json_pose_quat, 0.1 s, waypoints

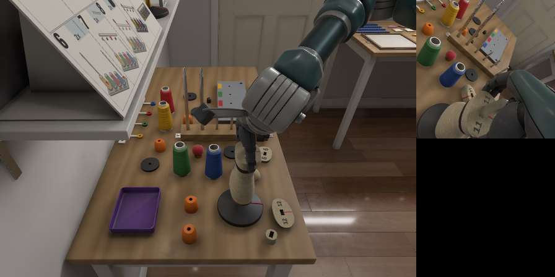R 464 -296 203, -5 -3 -100, 22 -98 2, 74, tips 15 2 125, 23 92 126, 6 91 125, -10 40 66, -21 39 59. Base. Camera 475 139 591, 13 -76 -63, -99 -16 -1
{"arm": {"position": [0.464, -0.296, 0.203], "rotation": [0.012, 0.993, 0.111, -0.029], "gripper": 0.074, "thumb": [0.015, 0.002, 0.125], "index": [0.023, 0.092, 0.126], "middle": [0.006, 0.091, 0.125], "ring": [-0.010, 0.040, 0.066], "little": [-0.021, 0.039, 0.059]}, "base": [0.000, 0.000, 0.000]}

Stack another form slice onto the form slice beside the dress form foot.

{"arm": {"rotation": [0.010, 0.993, 0.113, -0.026], "gripper": 0.058, "thumb": [0.015, 0.009, 0.125], "index": [0.024, 0.089, 0.126], "middle": [0.006, 0.089, 0.125], "ring": [-0.010, 0.040, 0.064], "little": [-0.021, 0.039, 0.057]}}
